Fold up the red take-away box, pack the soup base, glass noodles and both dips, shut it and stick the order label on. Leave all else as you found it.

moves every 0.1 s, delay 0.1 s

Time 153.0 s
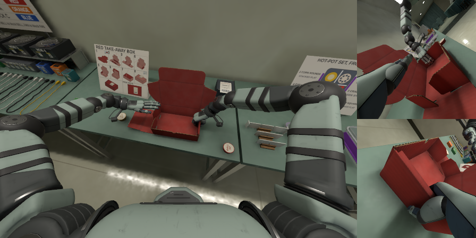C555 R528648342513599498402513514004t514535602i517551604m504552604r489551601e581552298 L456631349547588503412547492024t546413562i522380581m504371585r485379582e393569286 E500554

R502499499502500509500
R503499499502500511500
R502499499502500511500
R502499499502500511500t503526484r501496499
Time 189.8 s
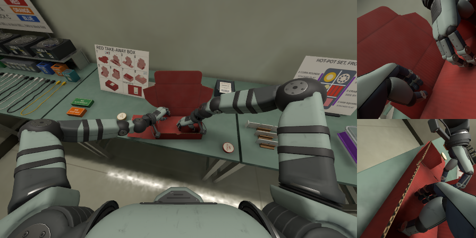C555 R509649336510599500403510521066t513500604i518578605m503579605r489579602e572552302 L481642355530587540448550430013t513474604i518448605m503448605r490447602e397579291 E500554

Rm501510501
R504512495 Lr498493501
Rm502510501
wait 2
L495496498500508501500t500503500i500497500m500497500r499490502
L489491493498515503500t500506500i500493500m500494500r499485501
L485488491497519503500t500509500i500491500m500491500r499483500
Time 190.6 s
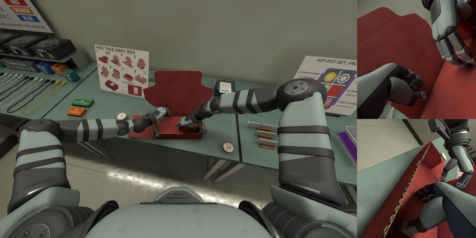C555 R509649336510600500403510521066t513500604i518579605m503579605r489579602e572552302 L481641354531587539446550432014t513474605i518448605m503447606r489446602e396578291 E500554

L485488489497519503500t500511500i500489500m500489500r500484498e486487487
L483485491497519503500t500511500i500489500m500489500r500485497
L482482493498519504500t500509500i500491500m500491500r501488498
L479481494498519504500r501502500
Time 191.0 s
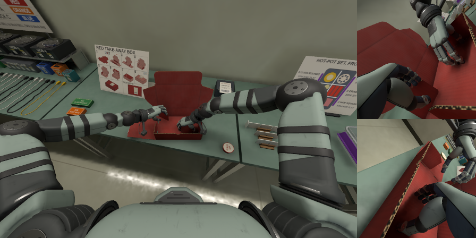C555 R509649336510599500403510521066t513500604i518579605m503579605r489579602e573553302 L475636350536589527428545448038t513486605i518435605m503435606r488425602e391572285 E500554

Rm502510502 L476481495498519503500r501508501
L468481497498518502500
Rm502509502 L461484497498517503500r500505501
L454490495498513507500
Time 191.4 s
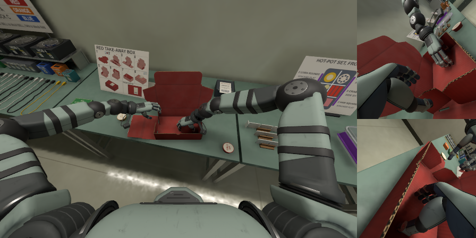C555 R509649336510600500403510521066t513500604i518578606m503579605r489579602e573553302 L464628347538591515414541469048t513491605i518430605m503430606r489428602e388565281 E500554

L450495493498510510500
L448498492498508512500
Ri499500500m502510501 L448500491498507512500
L449500491498506513500
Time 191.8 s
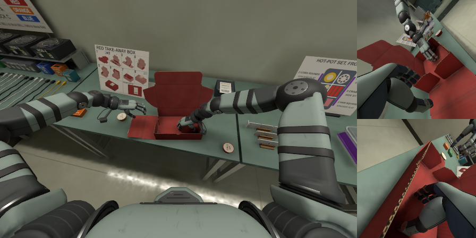C555 R509649336510599500403510521065t513500604i518577606m503579605r489579602e573553302 L443625344528596507406529482048t513491605i518430605m503430606r489430602e386559277 E500554

L449501491497506513500
Ri499501499 L450504492497506513500e507487503
L454511493498506512500
Rm502509501 L470528498499505509500
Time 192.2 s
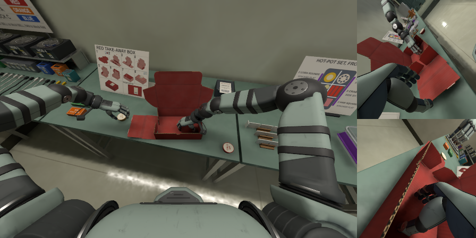C555 R509649336510599500403510521066t513500604i517577605m503579605r489579602e573552302 L421626340512599502401512490048t513491605i518430605m503430606r489430602e387552276 E500554

Ri501501500 L487545503499503506500
L499554505499501504500
L503551505500500503500
L503532503
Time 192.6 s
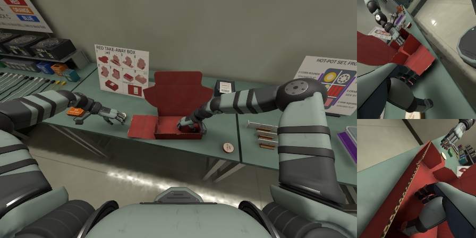C555 R509649336510599500403510521066t513500604i518578605m504579605r489579602e573552302 L413642341503600500400503495048t513491605i518430605m503430606r489430602e391557282 E500554

L501512501
Rm501509502
Ri500501501
Rm501508502 L502499500
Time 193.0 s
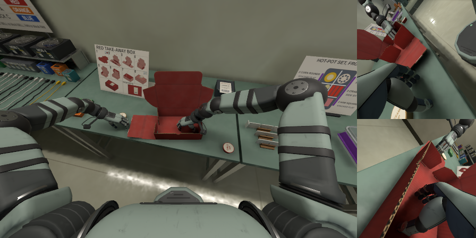C555 R509649336510599500403510521066t513500604i518578605m504579605r489579602e573552302 L413650341501600500400501495048t513491605i518430605m503430606r489430602e392562285 E500554

L510499503500501500500
Ri500501500 L518499506500502499500
L517498507500502495500
L514495506501502489500
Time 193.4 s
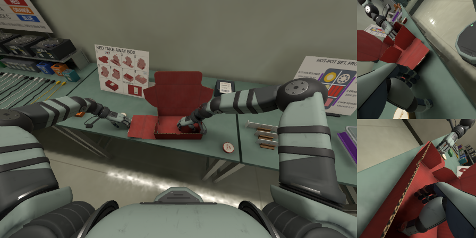C555 R509649336510599500403510521066t513500604i518578606m503579605r489579602e573552302 L417650342502600500400502496046t513491605i518430605m504434605r489430602e393562286 E500554

Ri500502499 L510493503501501485500m499492500r500498500
Ri500503499 L508491501500501482500m499489501
Ri500504499m502511501 L507490501500501481500i500497500m499486501
L507490500501501481500i500497500m499485501r500498500
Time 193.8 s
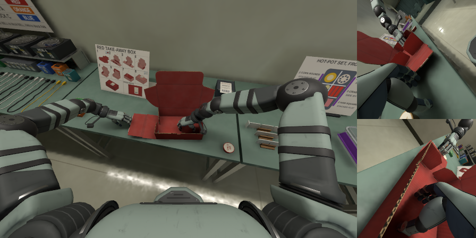C555 R510649336510599500403510522065t513500604i517578605m503577606r489579602e574552302 L420647344522598501402522497043t513491605i518432605m504439604r490431602e392568285 E500554

Ri500501500m502512501 L509490500501500481500i500497500m499484501
Ri500499500 L511488500500500483500i500499500m499484501
Rm502512500 L516482500500500489500i500501500m499488500r500501500
L520475500i500501500m500495500
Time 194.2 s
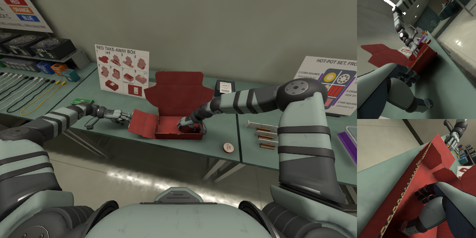C555 R510649336510599500403510521066t513500604i517580605m504578605r489579602e573552302 L424642344547588501412547498051t513491605i518429605m503425605r490429602e389578282 E500554

L525473500m500499500
Rm501511501 L528477500m500502500
Ri500498501 L531482500m501504500
L534486500m501505500
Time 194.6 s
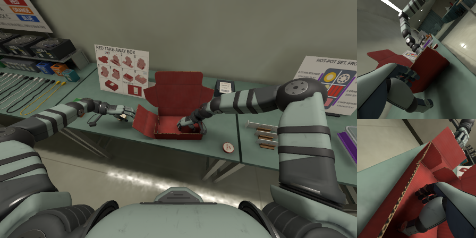C555 R510649336510599500403510521067t513500604i517580605m504579605r489579602e573552302 L432633344550586502414550498053t513491605i518430605m503422605r490430602e387573280 E500554

Ri501497501 L535488500m501504500e502498503
L535488501m500503500
L535490500m500502500
L536491500m500502500
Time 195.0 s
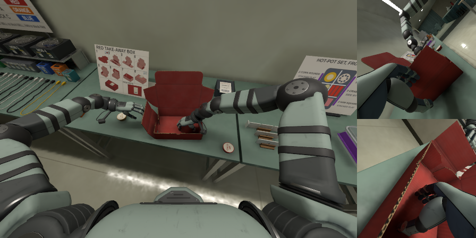C555 R509649336510599500403510521067t513500604i517580605m504579605r489579602e573552302 L447627344550587502413550498049t513491605i518430605m504428605r490430602e387571281 E500554

Rm501512501 L536496500500500501500
Ri501497500 L535502501500500502500
L529511501500500504500
Ri501496500 L521519501500500507500
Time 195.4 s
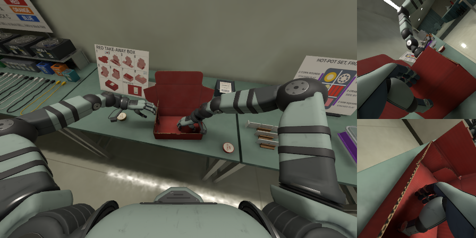C555 R510649336510599500403510522066t513500604i517580605m504578605r489579602e573552302 L462625344549587502413549498047t513491605i518431605m504431605r490430602e391569285 E500554

L514525501500500510500
L510527502499500512500
Ri500498501 L507528502499500514500e515498514
L506527501499500516500m499500500
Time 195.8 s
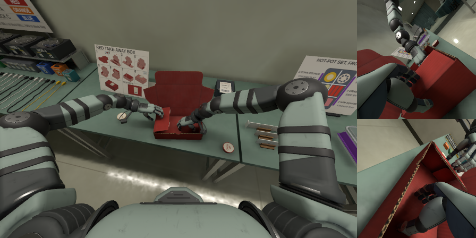C555 R509649336510599500403510522066t513500604i518578605m503578605r489579602e573552302 L468632345540592502408540498049t513491605i518430605m504430605r490430602e396569290 E500554

Ri500499501 L505527500499499517500
Rm501512501 L503524500500499516500
L501515500500500510500i500501500
Ri499499500 Lm500502501
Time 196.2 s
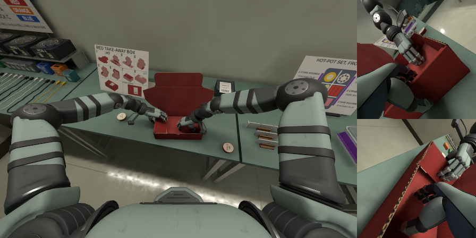C555 R509649336510599500403510521066t513500604i518578606m503579605r489579602e572552302 L470644345516599501401516497049t513491605i518429605m503429605r490430602e403567296 E500554

L498502500500500501500
L498501500
Li500502500m500502500
Lt500499500i500501500m500501500r500502500
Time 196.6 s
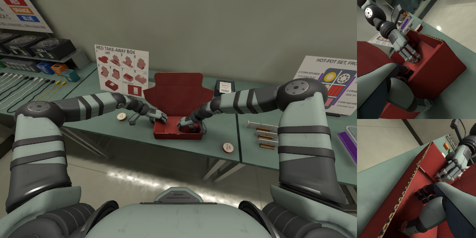C555 R509649336510600500403510521066t513500604i518578606m503579605r489579602e573552302 L470645345512599501401512498049t513491605i518430605m503429606r490430602e405566297 E500554

Ri499500499 L500503500500500502500t500495500r500505500
L501505500500500504500
L502506499500501505500t500495500r500499500
Ri500501500 L501506499499501505500t500496500r500498500
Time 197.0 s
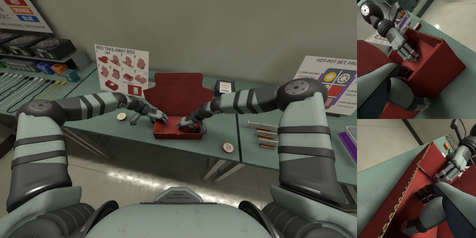C555 R509649336510599500403510521066t513500604i517577605m503579605r489579602e573552302 L470647345509600501400509498045t513487605i518430605m503430606r490433602e406566297 E500554

L499505500t500496500
L497503500500500502500t501487498i500509500m500505499r500503500
Ri501500500 L496502500500500502500t502472492i500518498m501510498r500504499
L495501500500500502500t504463484i499525494m501514496r500506499
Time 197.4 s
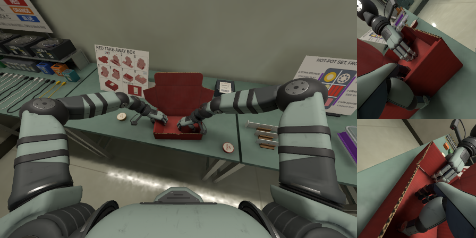C555 R509649336510599500403510521066t513500604i517578605m503579605r489579602e573552302 L470648345504600500400504498036t513481604i518433605m503432605r490432602e408565298 E500554

L497500500t504468485m500510497r500506499
L499499500500501501500t504467484i499522493m500512498r500505500
L498499500t504469485r500505500
L498500501500500501500t505470485i500523493m500512498r500504500
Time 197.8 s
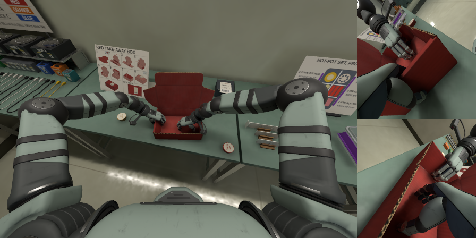C555 R509649336510599500403510521066t513500604i518578605m503578605r489579602e573552302 L468649345502600500400502499017t513471602i517442604m503441604r490439601e408564298 E500554

L498500501500500501500t505469483i500521492m500510497r500504500
Rm502512500 L499499500t504471484i500517493m500509497r500504499
Rm502513500 L500498500501500498500i500517493r500504499
L500498500501500495500i501518493m501508498r500504500
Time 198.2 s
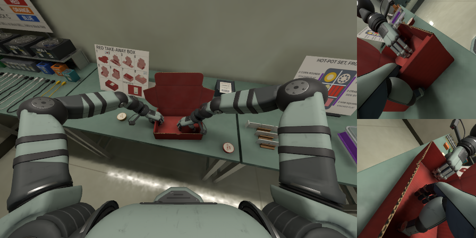C555 R509649336510599500403510521066t513500604i518579605m503579605r489579602e573552302 L466649345501600500400501499004t513465601i516449603m503448603r490444601e408564298 E500554

L500498501500500493500t504473484i501519492m501509497
L500498500500500492500t504472483i499520491m501510496r500503500
Ri499499501m501512501 L500497499500500492500
L500497500500501493500t504471483m500511496r500504499
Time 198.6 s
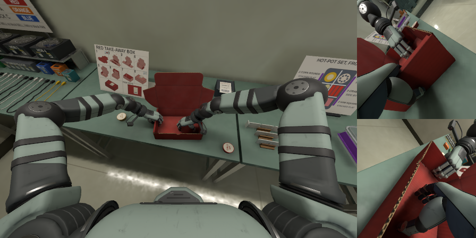C555 R509649336510599500403510521067t513500604i518579605m504579605r489579602e573552301 L466649344511599500401511498003t513465602i517449604m504448604r490447601e405566296 E500554

L500496501501501493500
L500496501501500493500
hold
hold
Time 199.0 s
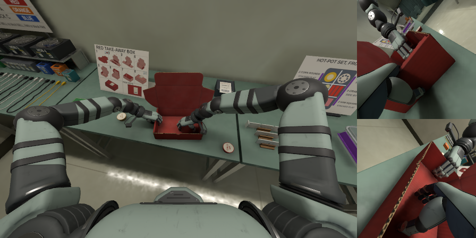C555 R509649335510599499403510521066t513500604i518579606m503579605r489579602e573552302 L466649344520598500402520499003t512465602i515450604m504449605r489447601e402569295 E500554

hold
L501497501500500503500m500511494r501504499
Rm502511501 L501498501500500508500
L501498501500499510500
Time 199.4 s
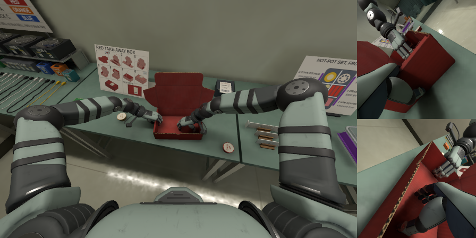C555 R510649336510599499403510521066t513500604i518579606m503579605r489579602e573552302 L466649344516599500401516499003t512465602i515450604m503449605r490448601e403569295 E500554

L501499501500499511500
Ri500499500 L501500501500499511500e512490506
L501501501500499512500
L500502501500499512500
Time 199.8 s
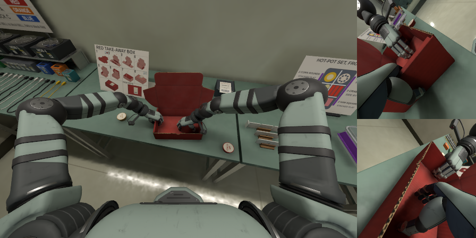C555 R509649336510599500403510521066t513500604i518579606m503579605r489579602e573552302 L466649345501600500400501499003t512466602i515450604m503450604r490448601e407564298 E500554

L500502501500500511500
Ri499498500 L499502501500500508500
L498502501500499504500
hold
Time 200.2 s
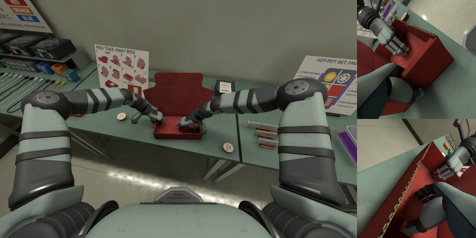C555 R509649336510599500403510521066t513500604i518579605m503579605r489579602e572552302 L466649345488599501401488500003t513467603i515451604m503450603r490449601e413560300 E500554

hold
R502489495 L498502501500499498500t502483493i501510497m500505498r500501500
R502466495i500499500 L498501501500499496500t500500499i500501500m500501500r500501500
R500447499499499498500i501501500m501501500 L497501499499499496500t500501500i500499500m500499500r500499500
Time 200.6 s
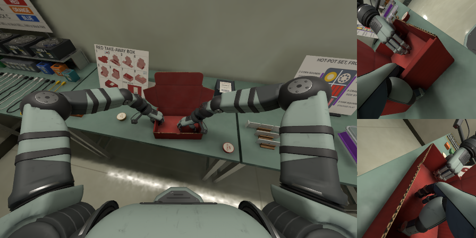C555 R510647334512599498403512521069t513500604i517578605m504585606r489579602e573551301 L466648345490599501401490499004t512467603i515451604m503450603r490449601e412560299 E500554

R504445499500499501500m499492499 L497500497500500496500
R515458504501496507500m498490499 L498500496500500495500t501500500i500499500m500499500r500498500
R525473511501493513500e535505487 L500499497500500495500i500499500m500499500r500498500
R532488515501492516500e538519491 L501499499500500495500i500499500m500499500
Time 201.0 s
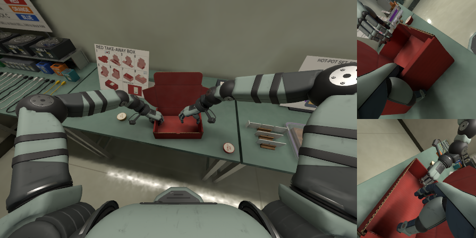C555 R514626336506600499402506517067t513500604i518578605m504581605r489579602e579539293 L466648344498600500400498499009t512470603i515449604m503448604r490448601e410562298 E500554

R533497516501492517500 L500499500500500495500r500501500
R532500515502492517500 Lt500500499
R530500513502493516500
R519500507501495510500
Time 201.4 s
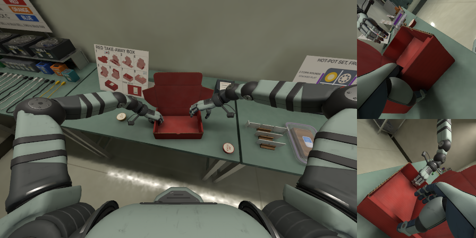C555 R524624342485599500401485506066t513500604i518578605m503579605r489579602e592548289 L466648344503600500400503499010t513470603i515448604m503447604r490448601e407563296 E500554

R507500502 L500500499
Lt500505502i502498501m500499501r500498501
Lt500503501i503497501m500498501
Lt501498500i502500500m501500500
